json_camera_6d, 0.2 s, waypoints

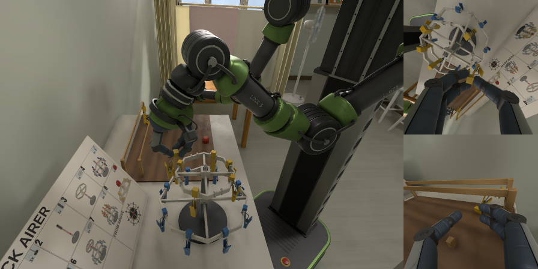R -209 -110 1169, -87 41 -27, -46 -49 74, 30, tips 0 -25 146, 12 23 146, -12 23 147. L -64 38 531, -3 70 72, -88 32 -35, 3, tips 0 11 145, 12 -11 147, -12 -6 146. Base. Camera 662, 3 -81 -58
{"right": {"position": [-0.209, -0.110, 1.169], "rotation": [-0.173, -0.765, -0.620, -0.463, -0.492, 0.737], "gripper": 0.030, "thumb": [0.000, -0.025, 0.146], "index": [0.012, 0.023, 0.146], "middle": [-0.012, 0.023, 0.147]}, "left": {"position": [-0.064, 0.038, 0.531], "rotation": [0.474, 0.641, -0.604, -0.880, 0.322, -0.349], "gripper": 0.003, "thumb": [0.000, 0.011, 0.145], "index": [0.012, -0.011, 0.147], "middle": [-0.012, -0.006, 0.146]}, "base": [0.000, 0.000, 0.000]}

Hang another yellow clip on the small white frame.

{"right": {"position": [-0.209, -0.110, 1.169], "rotation": [-0.172, -0.765, -0.620, -0.464, -0.493, 0.737], "gripper": 0.031, "thumb": [0.000, -0.024, 0.146], "index": [0.012, 0.022, 0.146], "middle": [-0.012, 0.023, 0.147]}, "left": {"position": [-0.064, 0.080, 0.552], "rotation": [0.424, 0.544, -0.724, -0.905, 0.237, -0.353], "gripper": 0.000, "thumb": [0.000, 0.004, 0.142], "index": [0.012, 0.000, 0.142], "middle": [-0.012, -0.005, 0.145]}, "base": [0.000, 0.000, 0.000]}
